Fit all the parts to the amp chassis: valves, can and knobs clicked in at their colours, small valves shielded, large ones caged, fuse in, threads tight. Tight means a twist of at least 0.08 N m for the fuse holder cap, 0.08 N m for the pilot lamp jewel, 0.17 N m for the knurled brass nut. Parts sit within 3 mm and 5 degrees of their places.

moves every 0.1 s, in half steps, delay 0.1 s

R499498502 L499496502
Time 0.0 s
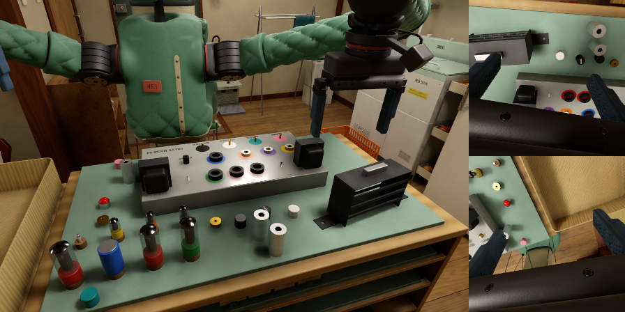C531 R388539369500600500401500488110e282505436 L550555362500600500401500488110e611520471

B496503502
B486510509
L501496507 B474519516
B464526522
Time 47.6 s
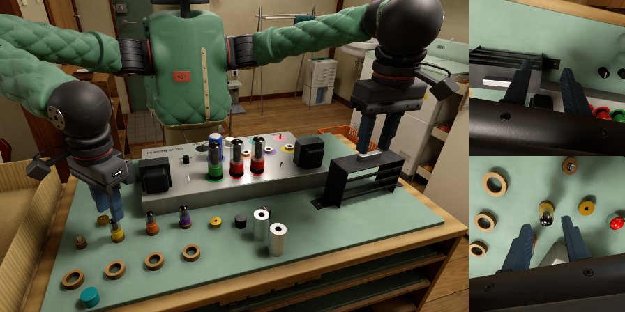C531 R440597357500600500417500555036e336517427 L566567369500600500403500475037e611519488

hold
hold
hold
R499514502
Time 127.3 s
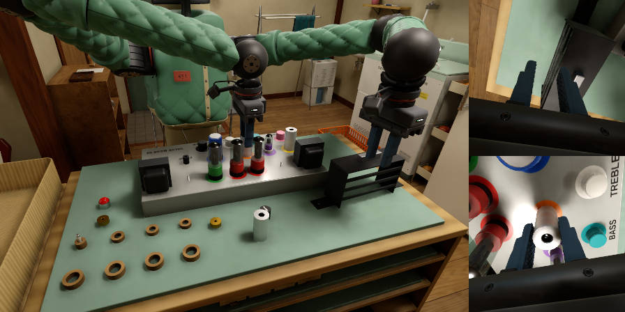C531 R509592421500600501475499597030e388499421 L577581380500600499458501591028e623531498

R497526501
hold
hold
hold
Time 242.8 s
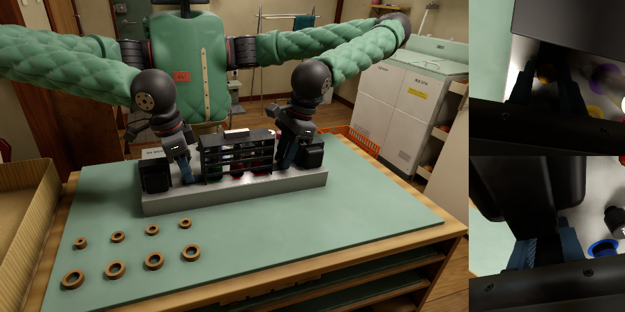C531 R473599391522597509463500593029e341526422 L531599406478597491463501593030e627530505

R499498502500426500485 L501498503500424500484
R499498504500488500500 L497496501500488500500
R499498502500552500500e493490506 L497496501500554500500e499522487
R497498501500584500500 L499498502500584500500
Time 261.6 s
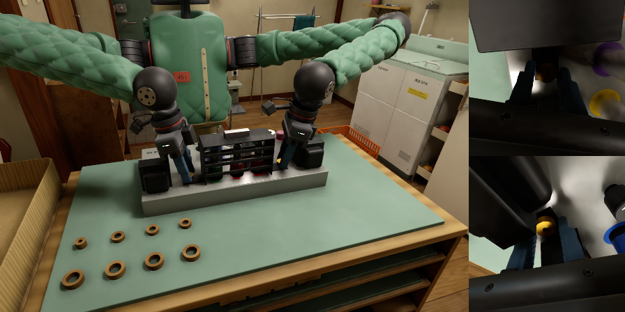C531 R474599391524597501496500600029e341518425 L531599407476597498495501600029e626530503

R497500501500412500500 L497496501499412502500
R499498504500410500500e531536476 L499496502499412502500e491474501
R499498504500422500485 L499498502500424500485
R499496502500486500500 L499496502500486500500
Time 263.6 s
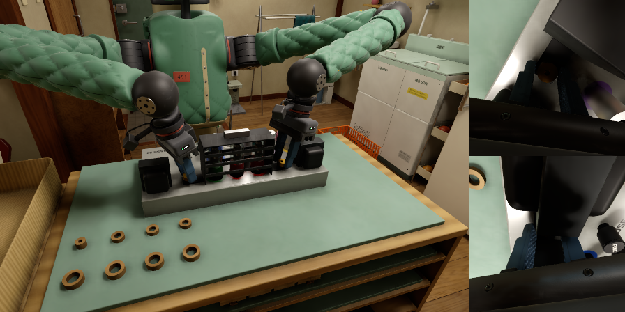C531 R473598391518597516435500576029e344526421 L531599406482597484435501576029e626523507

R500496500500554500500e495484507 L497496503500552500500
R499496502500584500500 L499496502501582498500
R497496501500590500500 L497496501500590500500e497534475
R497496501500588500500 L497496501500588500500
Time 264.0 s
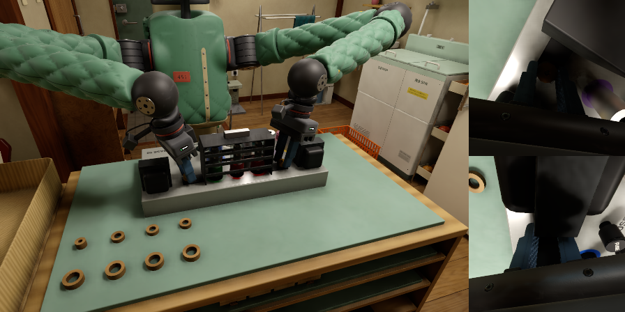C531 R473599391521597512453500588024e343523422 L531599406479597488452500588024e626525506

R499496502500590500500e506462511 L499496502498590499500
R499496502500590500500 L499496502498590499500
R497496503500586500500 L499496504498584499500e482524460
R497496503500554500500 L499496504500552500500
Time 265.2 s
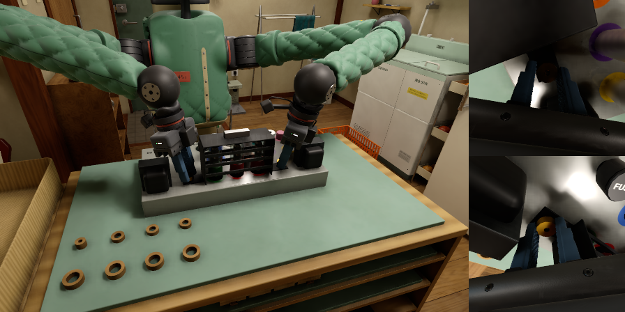C531 R474599390522597491538500592022e343511427 L531599406477597507530500595027e624531500

L499496502500454500500e502494505
L499498502500452500500
L499498502500454500500
L497496501500460500485e498494499
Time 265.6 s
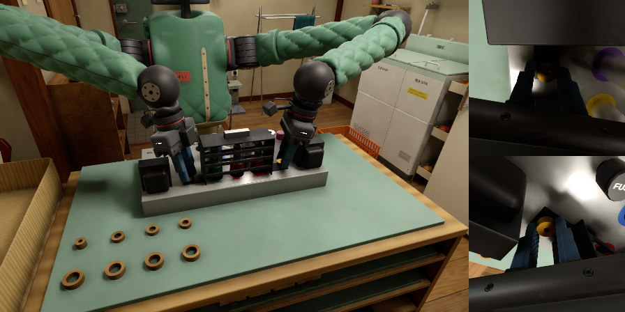C531 R474599390522597490539500592022e343511427 L531599407476597497490500599029e626529504

L497496501498488499500
L497496501498518499500
L497496501500532500500
L497496501500534500500e491514479
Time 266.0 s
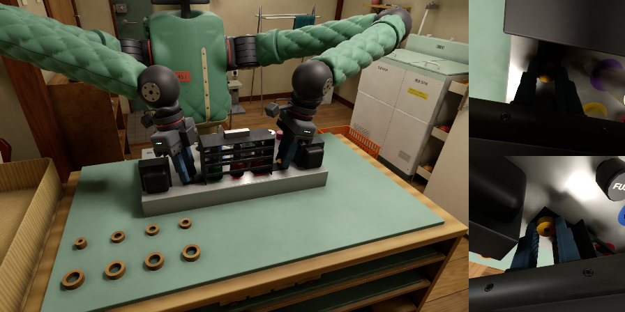C531 R474599390522597490539500592022e343511427 L531599406477597494480501598023e626528505

L497496501500536500500
L499496504500536500500
L499496504500536500500e491512479
L499496504500534500500
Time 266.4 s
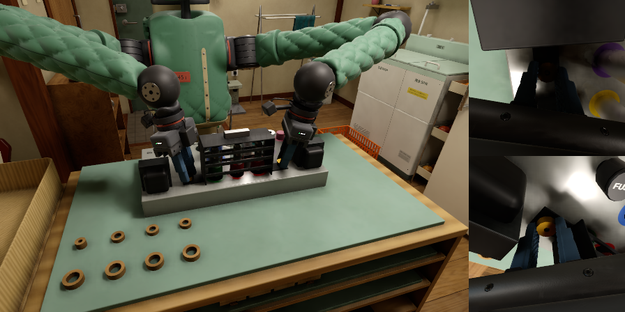C531 R474599390522597490539500592022e343511427 L531599406476597501505500600022e625530502

L499496504500522500500
hold
hold
L499496502500500500500
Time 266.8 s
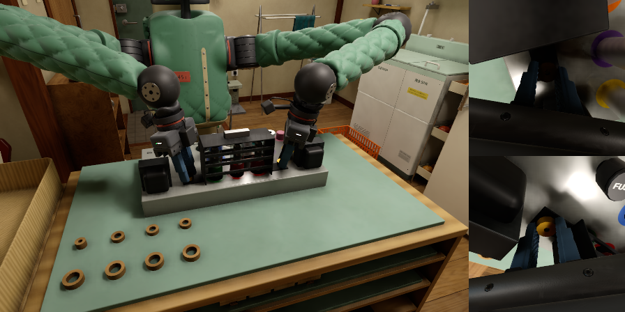C531 R474599390522597490539500592022e343511427 L531599406476597504520500598022e625531501

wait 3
R499496502500500500510 L499496502500500500510
R499496504500500500509 L499496504500502500509
hold
R499494504 L497496501498502499500
hold
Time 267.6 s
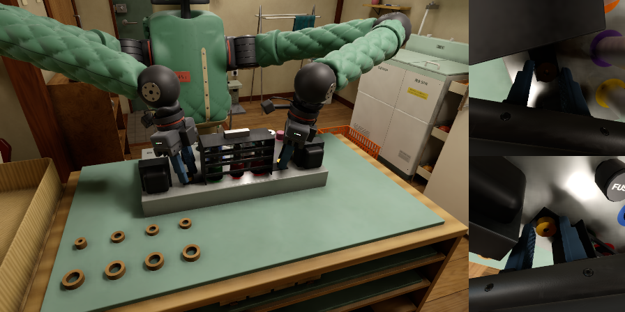C531 R474599391522597490539500592031e343511427 L531599407476597505520500598031e625531501

L499496502
R499496502 L499494502
R499482504 L499480502
R499464504 L499462502
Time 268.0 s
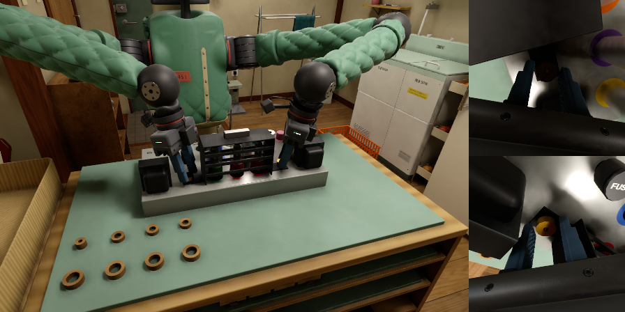C531 R474598391522597491539500592031e343511427 L531599407477597504521501598031e625531501

R495438507 L499434504e490480494
R493418512499500502500 L499410504e488468497
R487406521500500504500 L496396509e488462502
R484406530503500508540 L497396518501500498500e490464504
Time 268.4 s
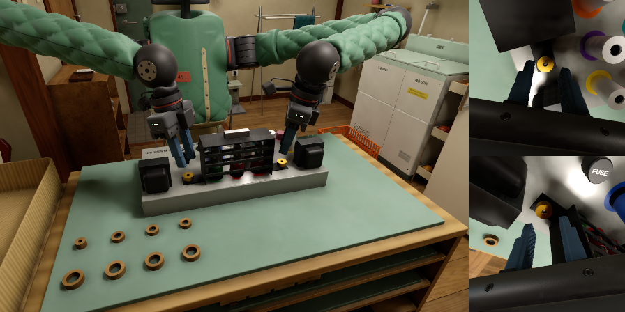C531 R473586392522597490539501592031e341506430 L531585407477597504521501598031e624525503

R477406542507502514540 L497398533499500491500e491458511
R470416553509500521540 L497410551498500484540e491454516
R465424559510500523540 L497426568494500476540e491448522
R465430561510500523528 L498442579493500469540e491446527
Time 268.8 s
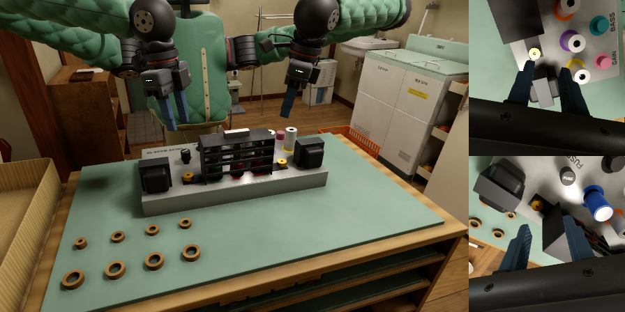C531 R468567400512599494539501592052e340496437 L531564414483598503521501598031e623515508

R471446551509500516500 L498460568495500474536e493462519
R482464534505500509500 L497474546499500487500e496482509
R490484515 L497490523e497496501
L499496508
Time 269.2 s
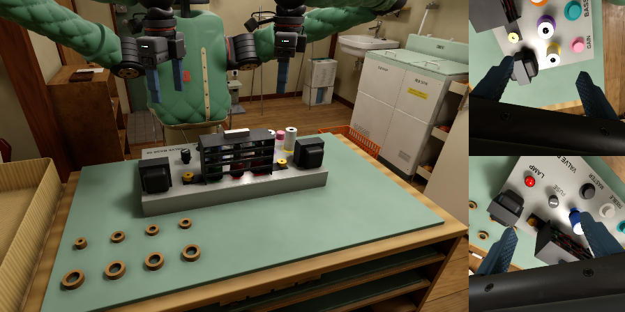C531 R462555411500600500539500592080e340489442 L530555428500600499521501598080e622506514

hold
hold
hold
R499496504
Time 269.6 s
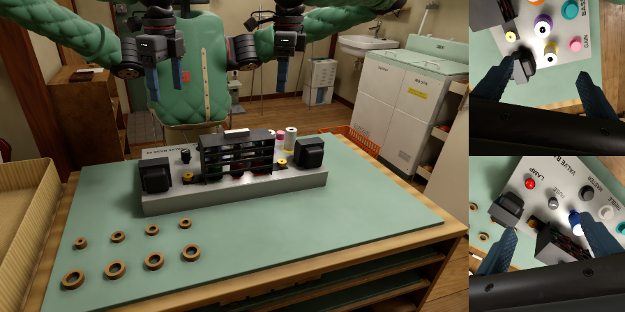C531 R462555411500600500539500592080e340489442 L530555428500600500521500598080e622505515

L497496503
R499500502
hold
hold
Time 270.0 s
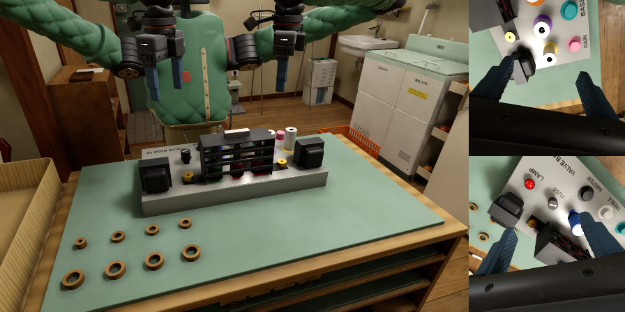C531 R462555412500600500539500592080e340489442 L530555429500600500521500598080e622505515

L497496503
hold
hold
hold
hold
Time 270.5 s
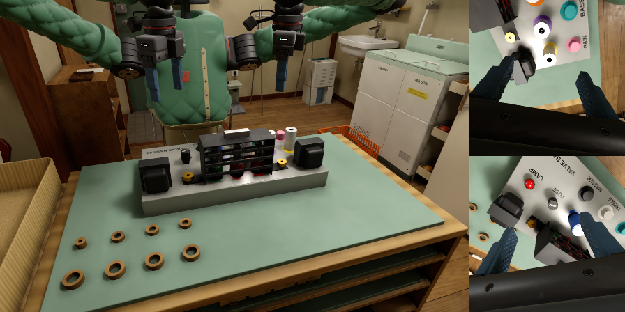C531 R462555412500600500539500592080e340489442 L530555429500600500521500598080e622505515

L499498502
hold
hold
hold
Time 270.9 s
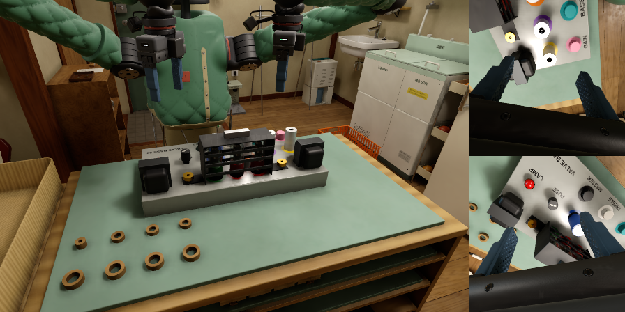C531 R462555411500600500539500592080e340489442 L530555429500600500521500598080e622505515

hold
hold
hold
hold
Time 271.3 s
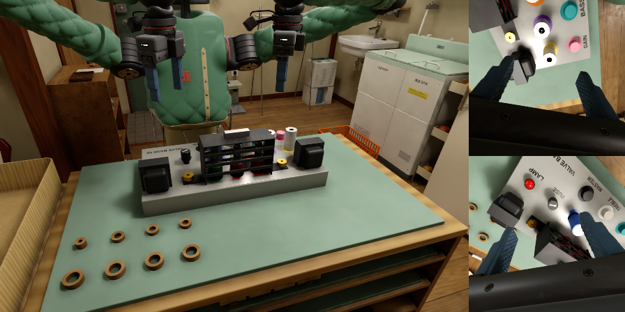C531 R462555411500600500539500592080e340489442 L530555429500600500521500598080e622505515

done
